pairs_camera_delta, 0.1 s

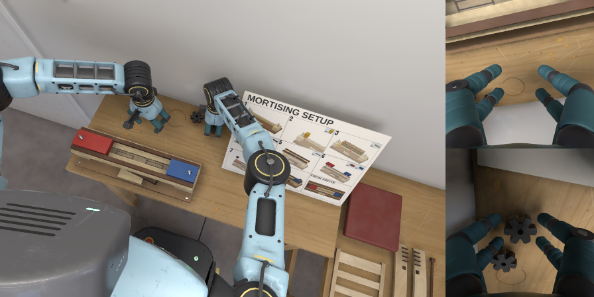R -30 -80 1026, -8 36 93, -13 92 -37, 45, tips 19 -31 131, 19 31 131, -19 31 131, -19 -31 131. L -222 -85 902, -9 36 93, -88 -47 10, 46, tips 19 31 131, 19 -31 131, -19 -31 131, -19 31 131. Base. Camera 1757, 8 -36 -93

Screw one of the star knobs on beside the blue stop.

R: position x=-1 y=+1 z=+3 rotation rx=+0.1 ry=+0.0 rz=+0.0 grip=+1 thumb thumb_x=+0 thumb_y=+0 thumb_z=+0 index index_x=+0 index_y=+0 index_z=+0 middle middle_x=+0 middle_y=+0 middle_z=+0 ring ring_x=+0 ring_y=+0 ring_z=+0 | L: grip=+1 thumb thumb_x=+0 thumb_y=+0 thumb_z=+0 index index_x=+0 index_y=+0 index_z=+0 middle middle_x=+0 middle_y=+0 middle_z=+0 ring ring_x=+0 ring_y=+0 ring_z=+0 | base forward=+0 left=+0 turn_left=+0.0
